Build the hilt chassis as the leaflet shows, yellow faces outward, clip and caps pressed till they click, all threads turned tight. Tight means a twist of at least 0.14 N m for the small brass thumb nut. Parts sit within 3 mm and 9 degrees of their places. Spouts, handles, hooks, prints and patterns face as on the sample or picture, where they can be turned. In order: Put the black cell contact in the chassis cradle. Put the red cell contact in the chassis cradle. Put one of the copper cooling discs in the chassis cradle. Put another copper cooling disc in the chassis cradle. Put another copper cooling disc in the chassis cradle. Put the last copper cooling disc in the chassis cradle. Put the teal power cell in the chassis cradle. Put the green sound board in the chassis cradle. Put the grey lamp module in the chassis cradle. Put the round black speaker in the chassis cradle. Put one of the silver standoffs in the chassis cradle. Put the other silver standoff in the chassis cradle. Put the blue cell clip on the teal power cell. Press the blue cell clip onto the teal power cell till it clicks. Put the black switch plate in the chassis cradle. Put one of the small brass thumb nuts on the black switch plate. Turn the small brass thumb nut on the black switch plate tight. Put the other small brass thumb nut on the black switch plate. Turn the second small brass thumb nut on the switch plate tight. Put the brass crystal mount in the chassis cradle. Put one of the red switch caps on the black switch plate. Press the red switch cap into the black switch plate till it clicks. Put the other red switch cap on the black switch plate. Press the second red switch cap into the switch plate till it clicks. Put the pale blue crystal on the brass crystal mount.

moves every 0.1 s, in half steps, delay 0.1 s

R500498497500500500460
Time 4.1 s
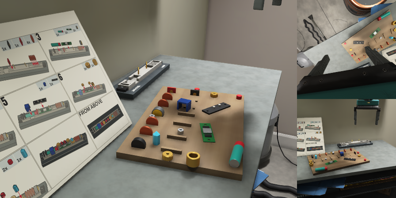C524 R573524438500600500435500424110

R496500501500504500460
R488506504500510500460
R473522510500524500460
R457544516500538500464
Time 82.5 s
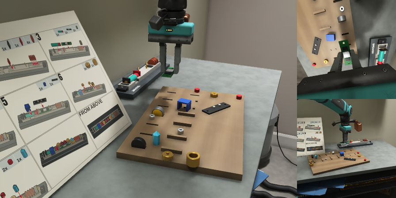C524 R514568454500600499405500531025

R432500671503510500500
R432506671502510499500
R436510666500510500500
R443518646500508500500
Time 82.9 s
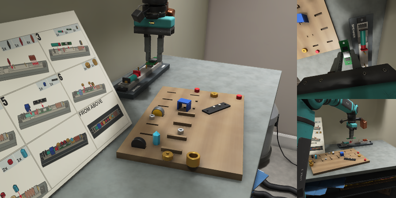C524 R504569481500600499407501536025

R454526620501508502500
R468534578
R482538543
R492530516
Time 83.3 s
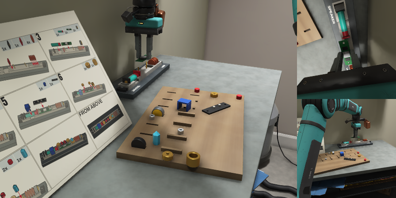C524 R498574496500600499408500539025

R498516504
hold
hold
hold
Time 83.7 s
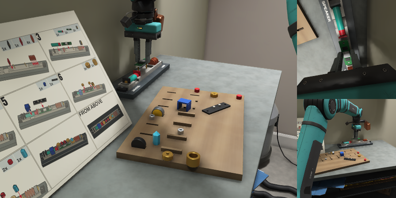C524 R498577497500600500408500539025

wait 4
R499496496
hold
hold
R499498498
R499502498
R499506498
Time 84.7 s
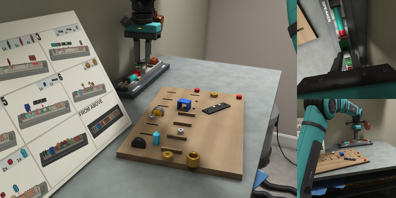C524 R498577497500600500408500539025

R500508497
R500510497502498499500
R500512497
R500512497
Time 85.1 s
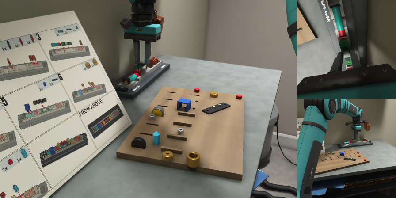C524 R498578497500600500408500539025

R500510497500500500500
R500510497
R500508497
R500506497
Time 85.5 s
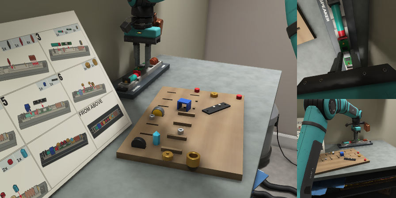C524 R498580497500600500408500538025

hold
hold
R502500499
R502494499500502500500
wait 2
R500496497
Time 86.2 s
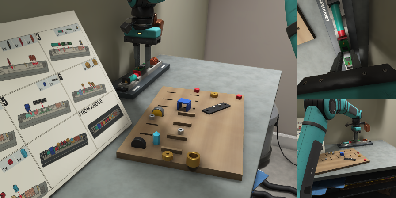C524 R498580497500600500408500539025

R500498497
hold
R499500498
R499500498
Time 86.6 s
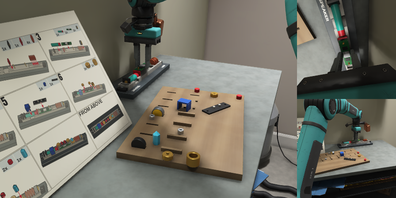C524 R498581497500600500408500539025

hold
R500500497
R500500497
R500500497
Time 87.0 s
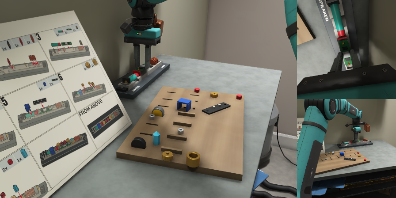C524 R498581497500600500408500539025

hold
hold
hold
R500502497
R500508497
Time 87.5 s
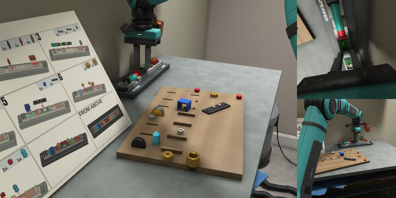C524 R498582497500600500408500539025

R500512497
R500514497
hold
R500504497
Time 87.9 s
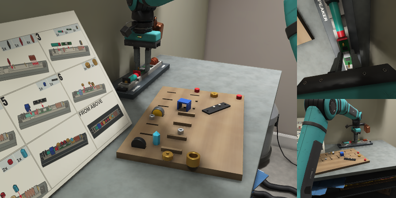C524 R498584497500600500408500539025

hold
hold
hold
R500498497500500500510
R500498497500500500507
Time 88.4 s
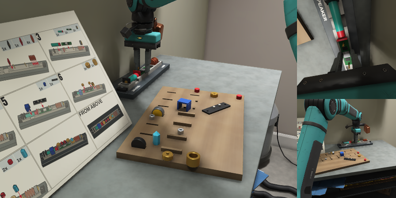C524 R498584497500600500408500539028

hold
hold
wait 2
R499488498
R499474498
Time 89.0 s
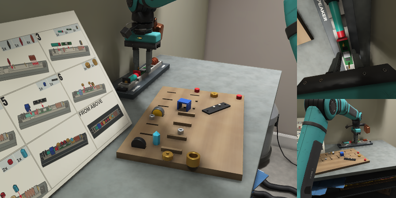C524 R498584497500600500408500539032

R500454497
R503436488
R507432452500498500500
R512436412500496500500
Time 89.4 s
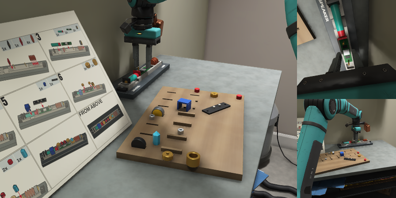C524 R498578497500600500408500539032

R517454368500494500500
R523468342500494500500
R527488327500494500500
R525498321500494500506
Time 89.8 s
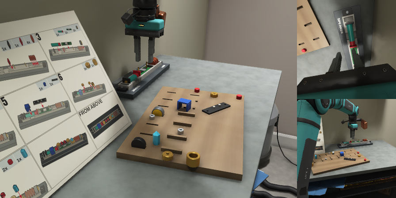C524 R500571478500600500407500537032

R526506319500492500500
R526510319500492500500
R526518319500492500500
R525524325500494500500
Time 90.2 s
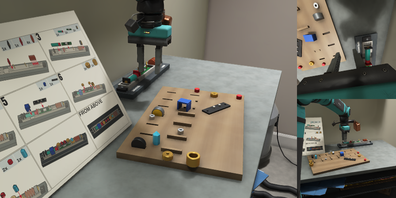C524 R504573451500600500406500533038

R524530343499494498500
R520536371
R514540411
R508542447498498501500
